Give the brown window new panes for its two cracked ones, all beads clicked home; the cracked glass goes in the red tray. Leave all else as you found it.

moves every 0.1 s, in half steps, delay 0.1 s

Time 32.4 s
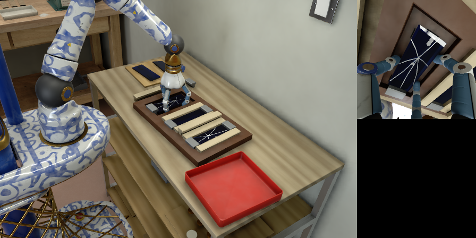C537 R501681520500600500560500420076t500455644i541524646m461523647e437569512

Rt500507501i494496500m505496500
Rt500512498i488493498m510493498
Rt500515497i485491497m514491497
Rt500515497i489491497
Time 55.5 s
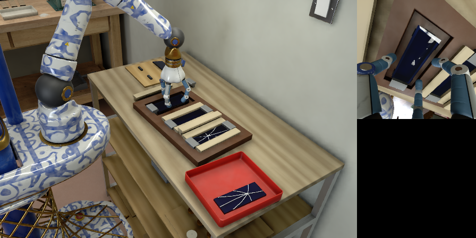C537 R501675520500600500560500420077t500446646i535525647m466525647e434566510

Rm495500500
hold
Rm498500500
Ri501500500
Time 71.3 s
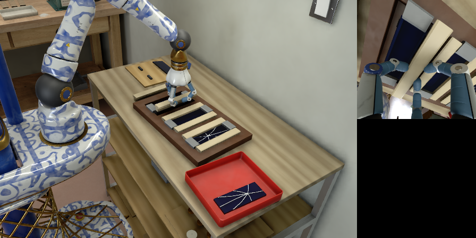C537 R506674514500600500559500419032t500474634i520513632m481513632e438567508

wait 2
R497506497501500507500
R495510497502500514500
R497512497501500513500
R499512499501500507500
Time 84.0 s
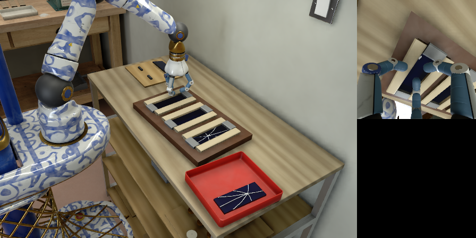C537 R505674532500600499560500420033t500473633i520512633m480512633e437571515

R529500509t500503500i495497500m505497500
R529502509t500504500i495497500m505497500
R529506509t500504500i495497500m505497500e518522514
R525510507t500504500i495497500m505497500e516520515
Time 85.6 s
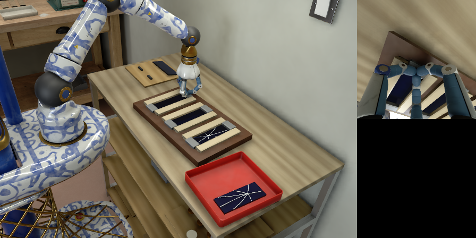C537 R516679535501600500560500420003t500490631i508504631m492505631e446579520

R500508500t500503499i495497498m505497498
R499492496t500508496i489493492m511493492
R489478478t500512492i484491486m516491486
R476470457t500498502i502502502m498501502
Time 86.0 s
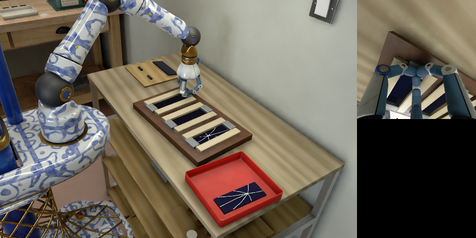C537 R516679535500600500560500420001t500491630i507504630m493504630e445579520

R464478435
R459494424
R462508430
R471518449
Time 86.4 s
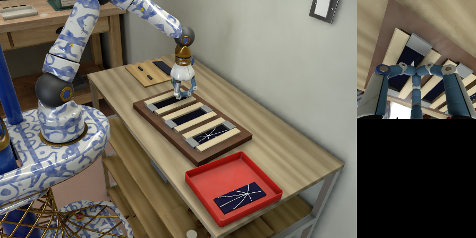C537 R509675522501600501560500420003t500490632i508504632m492505632e440570512

R483524472
R494524490
R500522497
R500526500t500500501
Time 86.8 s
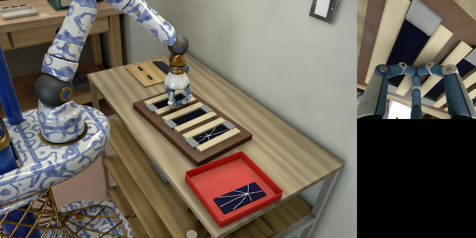C537 R505679515500600500560500420004t500490632i509505632m491505632e439568509

R500526500t500501500i498499499m502499499
R500522500t500505498i492496496m508496496
R500506500t500510494i486492490m514492490
R496488498t500514491i481490484m519489484
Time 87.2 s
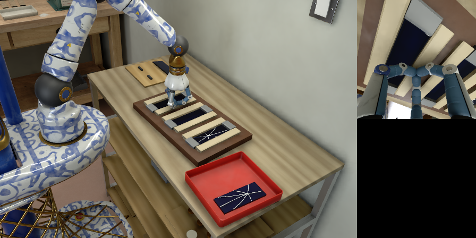C537 R505679515501600500560500420001t500491629i507504629m493504629e440568510

R478474496i482491484m518490484
R454468490t500497503i501503503m498502503
R429480483i502503503
R416496481
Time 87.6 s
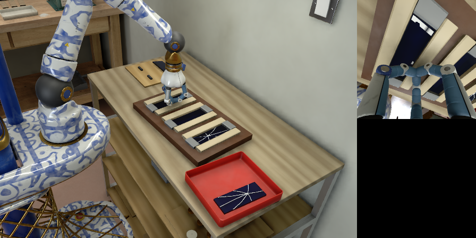C537 R499675514500600500560500420000t500493630i507502630m494503630e434564506

R423508482
R440518486
R469524492
R490524498
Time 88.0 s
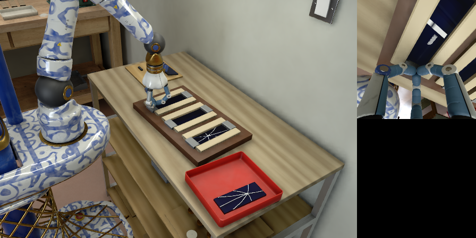C537 R483677510501600500560500420003t500490632i508505632m492505632e425558498

R499522499
R499524499
R500524500
R500520500t500501501i498499500m502499500
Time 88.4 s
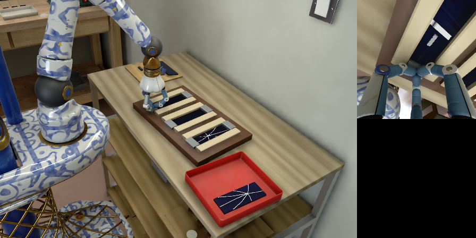C537 R482679510501600501560500420003t500491630i508505630m492505630e426559499

R500506500t500506497i492495495m509495495
R501490504t500511494i485491489m515491489
R510476520t500512492i484491486m517490486
R523468541t500497503i502502503m497502503
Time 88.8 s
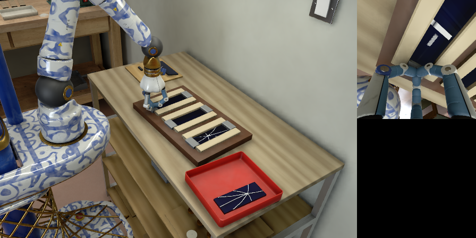C537 R482679510500600500560500420000t500493630i506503629m494503630e426559499

R536480565m497502503e507520544
R542496578
R538512570i501501501
R529522551
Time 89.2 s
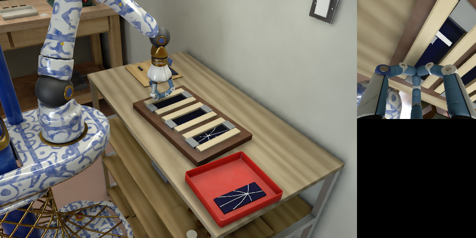C537 R488674521500600500560500420002t500491632i508504632m492505632e427563507

R517524528
R505524509
R500522500
R499526499i501500501
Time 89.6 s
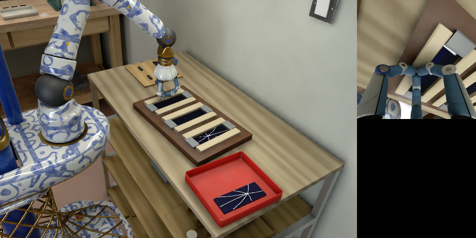C537 R494678531500600500560500420003t500490632i508505632m492505632e431567514

R497526500
R500522500t500501500i498498499m502498499
R500508500t500506497i492495495m508495495
R499492501t500510494i486491489m514491489
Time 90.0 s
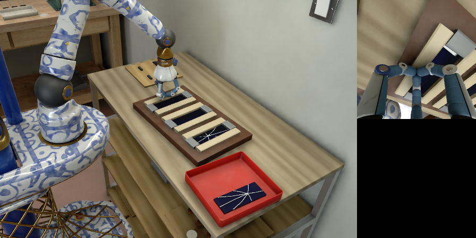C537 R493679530501600501560500420003t500491630i508505630m492505630e431568514

R499476499t500512492i484490486m517491486
R499468499t500497503i503501503m498502503
R499480499
hold
